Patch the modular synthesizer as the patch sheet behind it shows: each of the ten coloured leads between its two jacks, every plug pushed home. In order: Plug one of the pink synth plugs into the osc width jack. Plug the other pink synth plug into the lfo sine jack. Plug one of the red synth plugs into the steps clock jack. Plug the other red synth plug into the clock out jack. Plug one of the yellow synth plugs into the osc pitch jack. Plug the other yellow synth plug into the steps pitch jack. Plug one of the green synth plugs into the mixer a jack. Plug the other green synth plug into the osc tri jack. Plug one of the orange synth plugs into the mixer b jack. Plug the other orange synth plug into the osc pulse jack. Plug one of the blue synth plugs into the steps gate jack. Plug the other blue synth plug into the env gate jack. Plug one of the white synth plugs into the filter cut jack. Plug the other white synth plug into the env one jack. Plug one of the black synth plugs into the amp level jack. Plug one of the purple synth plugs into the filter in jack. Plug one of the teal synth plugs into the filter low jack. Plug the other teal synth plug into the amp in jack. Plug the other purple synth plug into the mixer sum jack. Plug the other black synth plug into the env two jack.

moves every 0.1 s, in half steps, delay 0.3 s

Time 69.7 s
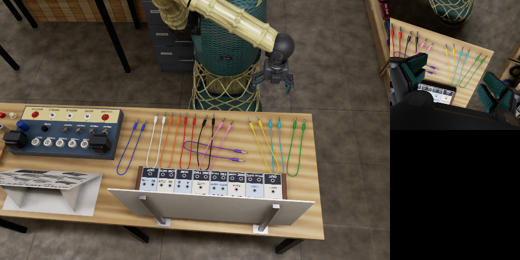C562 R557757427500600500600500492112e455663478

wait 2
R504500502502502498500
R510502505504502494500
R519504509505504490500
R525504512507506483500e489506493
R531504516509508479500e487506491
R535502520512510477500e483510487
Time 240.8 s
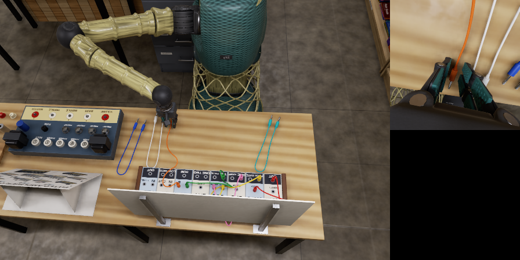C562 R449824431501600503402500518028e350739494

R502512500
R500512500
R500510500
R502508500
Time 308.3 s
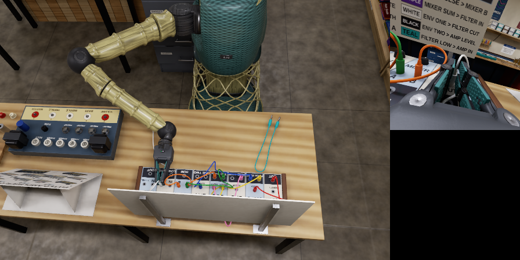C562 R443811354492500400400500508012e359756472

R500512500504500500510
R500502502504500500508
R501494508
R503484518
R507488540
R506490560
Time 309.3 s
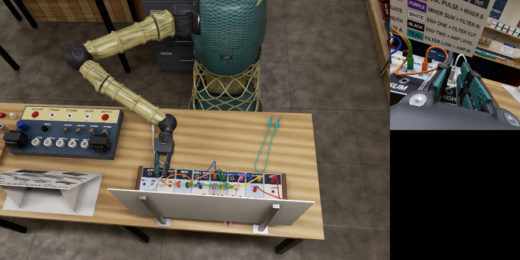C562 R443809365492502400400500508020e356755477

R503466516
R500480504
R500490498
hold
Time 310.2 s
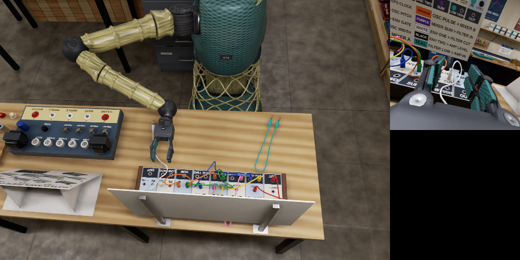C562 R444800375492502400400499508055e351752486

R502458500
R502432500
R502406502
R502388502
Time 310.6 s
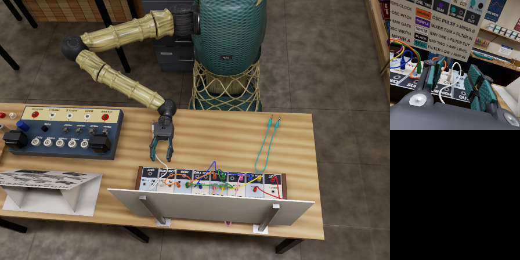C562 R444797376492503400400499508055e351752487

R502378500
R502378500
R502376502
R502378502
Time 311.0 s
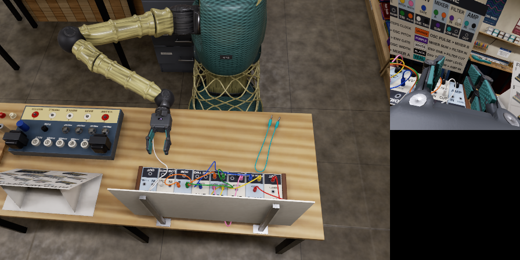C562 R444776376492503400400499508055e350744493

R502386502
R502402506502500500500
R503432520508500499500
R503460540518500499500
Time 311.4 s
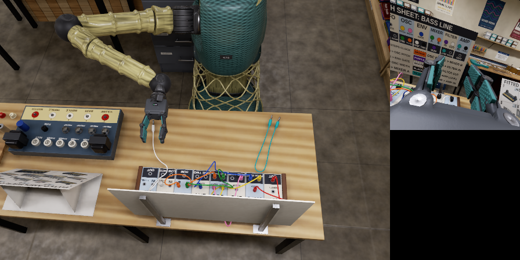C562 R444749376492503400400499508055e350734499

R505482572532498498500
R509498600544498497500
R508506612550498496500
R504512612552498496500e485506549
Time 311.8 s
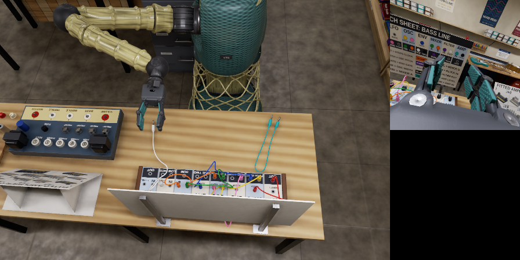C562 R445736382493513401400500507055e350726506

R494530613556496498500e481526539
R482552612560496498500e481530539
R475568594560498498500
R471582568562498500504
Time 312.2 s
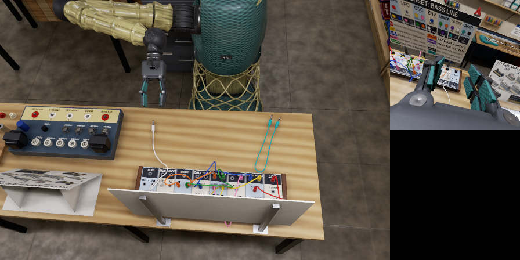C562 R446738406496547412400500505055e348724519

R467592536564496499500
R463594517562498500506
R460594507562498500500
R462590505560498502500
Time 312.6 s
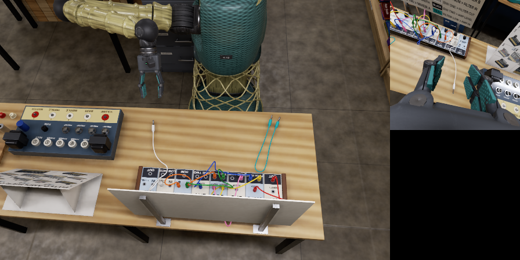C562 R440753425499580440400500502058e344731526

R466590504554498502500
R472590504548498501500
R480588503534498502500e502516466
R488588503518500503500
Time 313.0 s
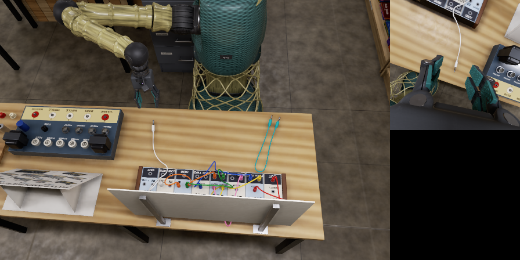C562 R432773427500598480400500499061e344732521

R494588500508500501500
R498586500
R502586500
R502586500
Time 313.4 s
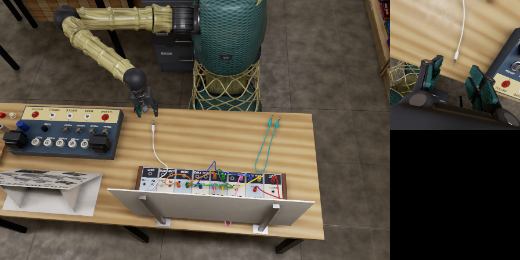C562 R428793427500600502400500498061e345735514

R500576500
R500562502
R502540502
R502520500
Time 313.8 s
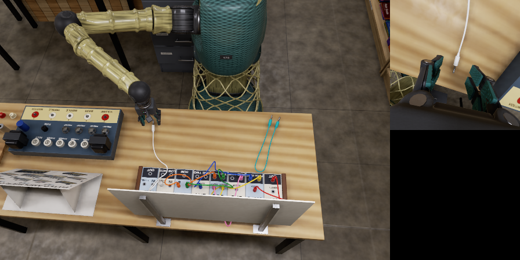C562 R428812427499600503400499498061e344739511

R502506500
hold
hold
hold
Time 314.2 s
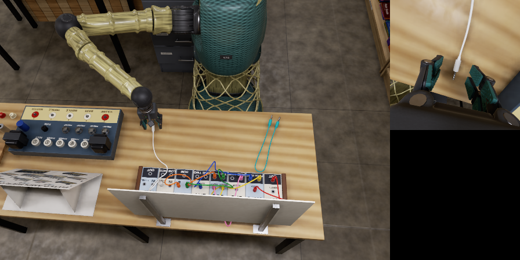C562 R428820427499600503400499498061e344742510

R500500498500500500467
R500502494
R499504490500498500500
R499504490
R501504490500498500500
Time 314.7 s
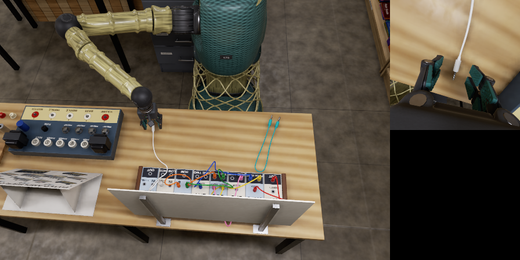C562 R428820427499600502400500498055e344742510

R501504492
R499506490500498500500
R499506490
R499506492500498500500
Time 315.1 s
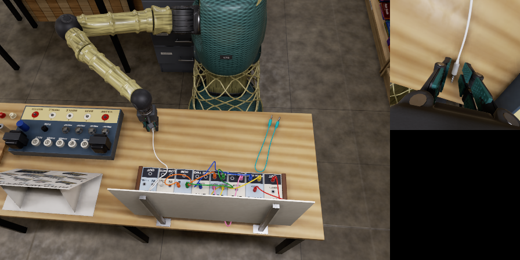C562 R427821425500600502400500497028e345742508

R499506492e500508494
R499506492
R500508494500498500500
R502510496
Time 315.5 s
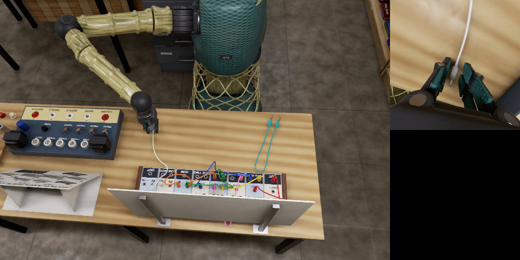C562 R427823423500600503400500495028e345741506

R502510498
R500510498
R500510500
R502510500
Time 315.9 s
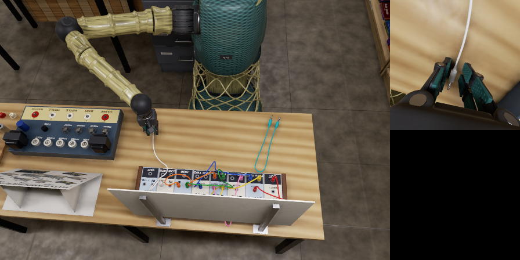C562 R427824422500600503400500494028e345742505

R502510500
R502510500
R500500500
hold
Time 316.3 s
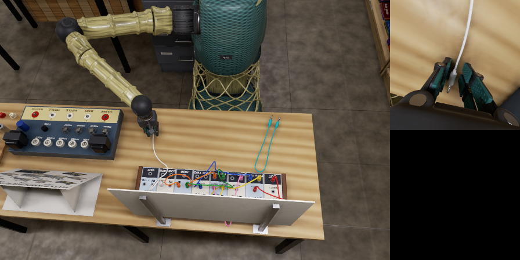C562 R427827421500600503400500494028e346743504

hold
hold
R502500500
hold
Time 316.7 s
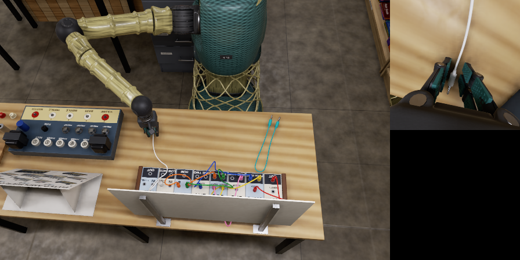C562 R427827421500600503400500494028e345743504

R502500500500500500472
hold
hold
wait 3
R500492502
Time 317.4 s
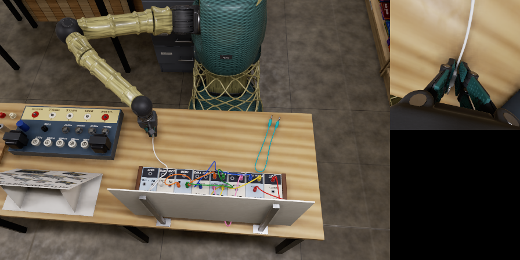C562 R427827421500600503400500494012e345743504

R500482502
R502456500
R504428500
R510400495496500500500
R521384488490500501500
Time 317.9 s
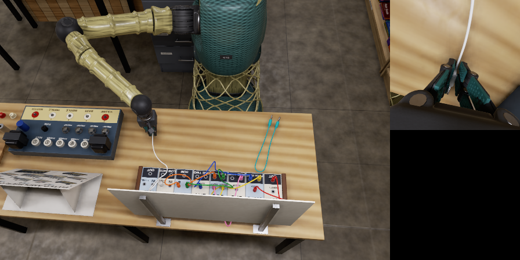C562 R427825422500600503400500494012e345743505

R546386471478500500500
R571402451466502498500e521456480
R594430435454502497500
R607460426446500498500
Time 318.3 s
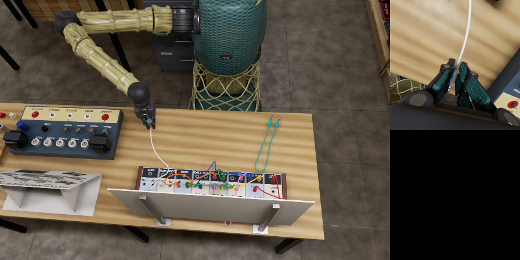C562 R430803419500600496400500494012e346736508

R613482422442500496500
R615494420440500496500e543472427
R615498422440500496500e554480412
R615498422439500494500e563488399
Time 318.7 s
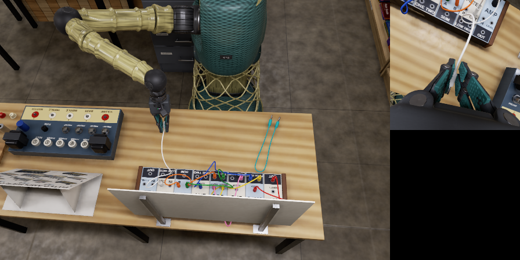C562 R450789405500593462400498496012e353725500

R611498424440500496500e570502391
R605498424438500496500
R583498426438500496500
R559498428438500496500
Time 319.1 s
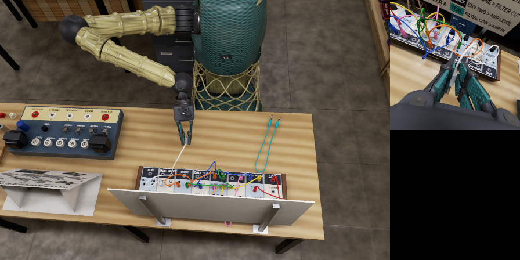C562 R474788388501568427400499498012e366719481

R531502434442500498500
R512510443446500498500
R501524456456500499500
R498542470470500500500
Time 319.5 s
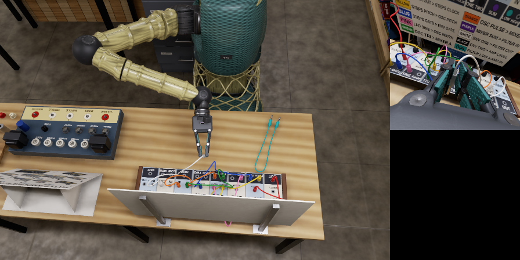C562 R490788372501531405400500499012e380725459

R499550484484500501500
R500548496492500501500
R500534500
R500520500
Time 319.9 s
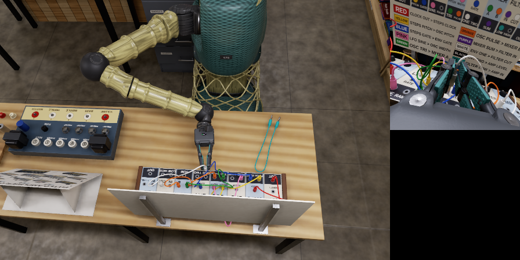C562 R491794363501504400400500499012e385738449

hold
hold
hold
R498500500
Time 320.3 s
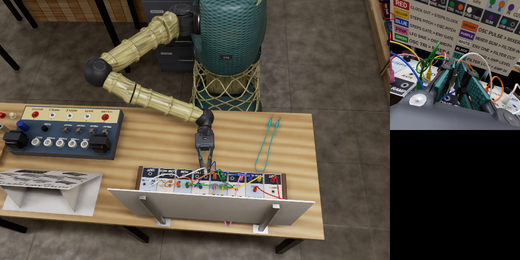C562 R491800363501502400400500499012e386744446

R498502500
R498502500
R498502500
R498506500
R500508500
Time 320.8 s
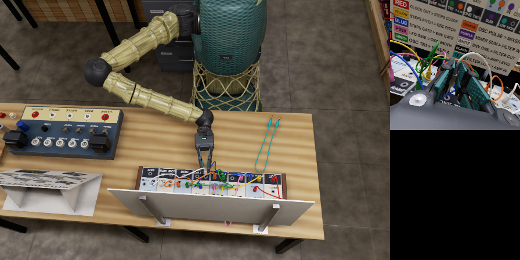C562 R490800363501502400400500499012e386744446

R500510500
R500510500
R502512500
R502512500
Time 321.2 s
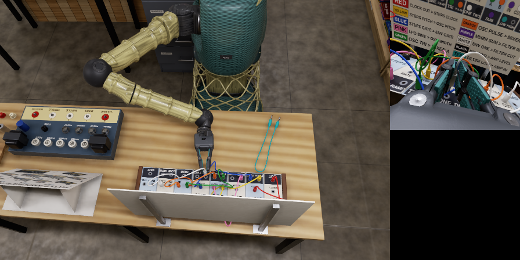C562 R490802363501502400400500499012e385745446

R500512500
R500512502
R500512502
R500512502
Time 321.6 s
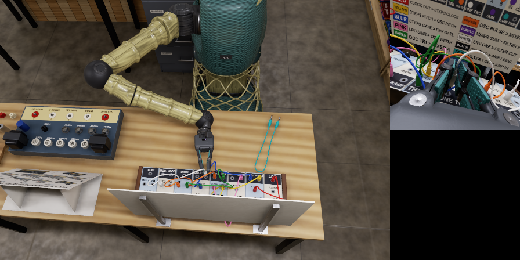C562 R490804362501502400400500499012e386746445

R500512502502500500500
R500514500
R500514500
R500512502
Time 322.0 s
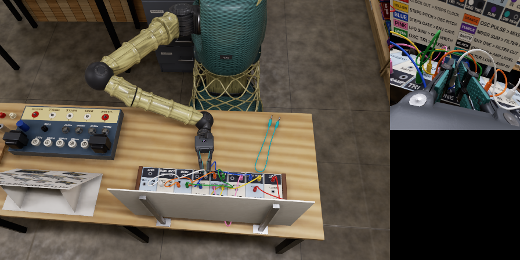C562 R490806362501501400400500499012e386748444

R500516502
R500518500
R500522500
R500524500
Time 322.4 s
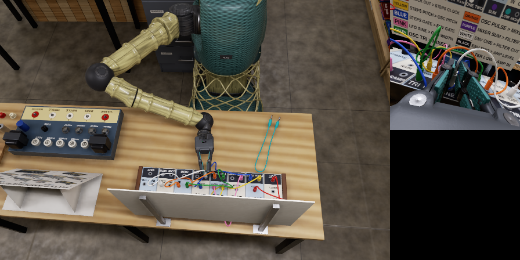C562 R490808362501501400400500499012e386749444

R500520500
R500524500
R500526500
R500526500
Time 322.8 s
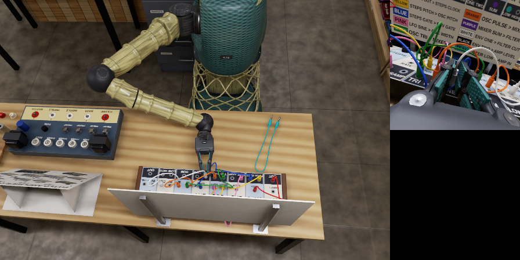C562 R490810363501501400400500499012e387751443

hold
hold
R500512500506500500510
R500502500506500500508
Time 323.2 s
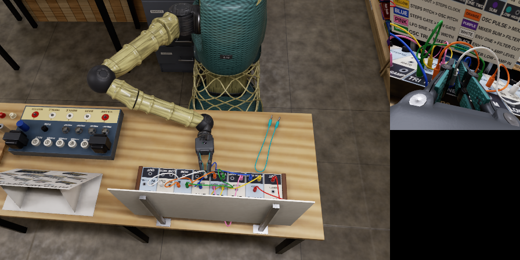C562 R490811363501500400400500499012e387752443

R500496506
R501484518
R501488540
R498490560
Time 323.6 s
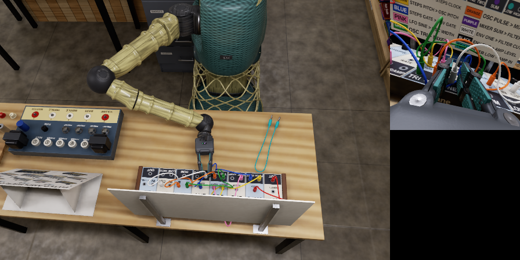C562 R490812362501502400400500499020e387752443

R497486574e487488513
R499478576500500500513
R502466558
R500458534500500500532
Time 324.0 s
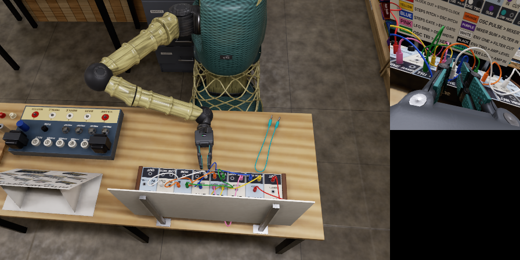C562 R489809373501502400400500499020e385750445

R501466516
R500478506
hold
hold
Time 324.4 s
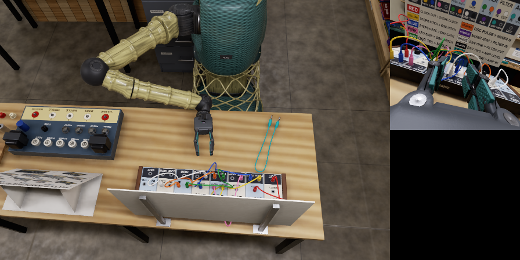C562 R489801384502503400400500498055e382746449

R502500500
hold
R502500500500500500469
R500502500
R500506498
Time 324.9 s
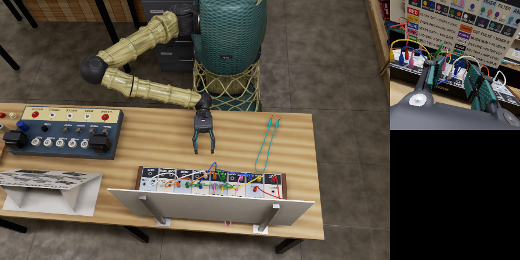C562 R490800384501503400400500499055e381744449

R501514490
R503522480
R501530462
R500534446
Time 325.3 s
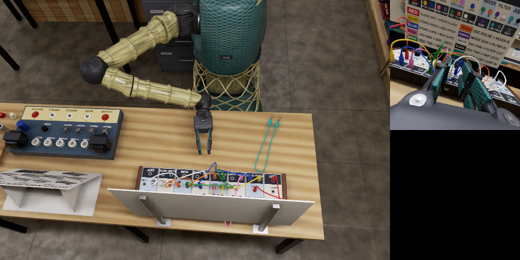C562 R490800384501503400400500499024e381745449

R501532436
R503524432
R502514440
R501506454500500500500
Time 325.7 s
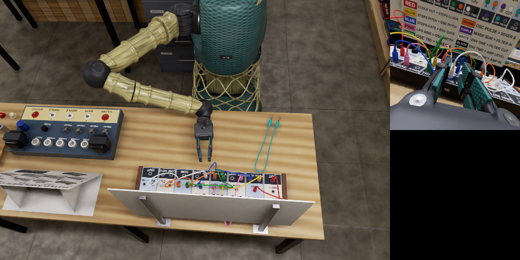C562 R490806376501503400400500499024e383748446

R500502472
R501500486
hold
hold
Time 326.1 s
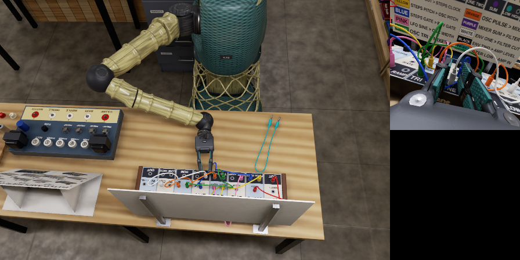C562 R490810363501502400400500499024e386751444

R500498502500500500476
hold
hold
R502500500
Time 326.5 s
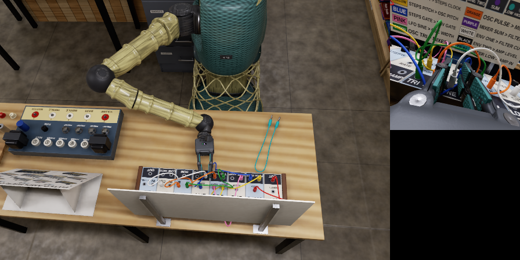C562 R490810361501502400400500499024e387751443

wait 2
R502496500
R502492500
R502490500
R502490500
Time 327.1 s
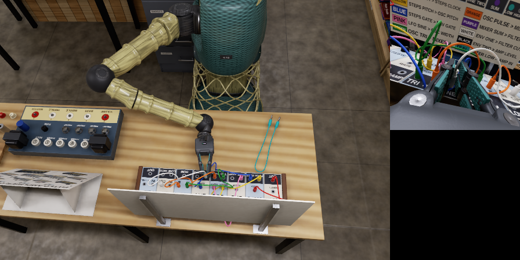C562 R490810361501502400400500499012e387751443

hold
R502490502
hold
hold
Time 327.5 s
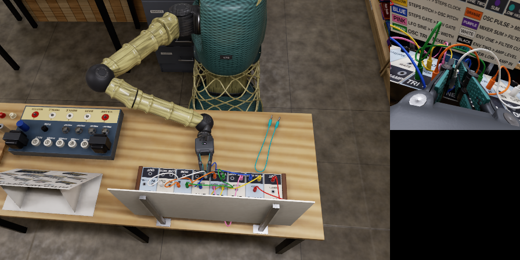C562 R490809361501503400400500499012e387750444

R502496500498500500510
R502498502498500500508
R501496508500500500500
R499500516e496492504
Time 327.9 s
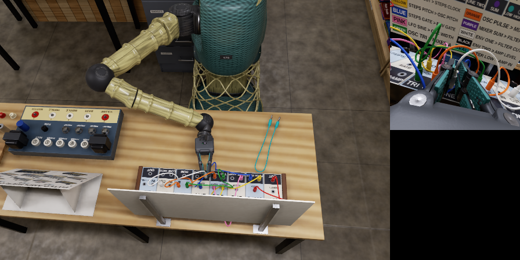C562 R490809361501503400400500499012e387750444

R498496534504500500500e493488509
R502494552506500500518e491490511
R506496554506500500500
R511500541504500500533
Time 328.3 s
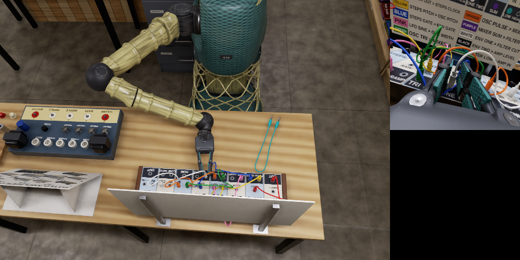C562 R490808363501503400400499499020e386749444

R524502520
R534502506502500500500
R530504500
R516508499
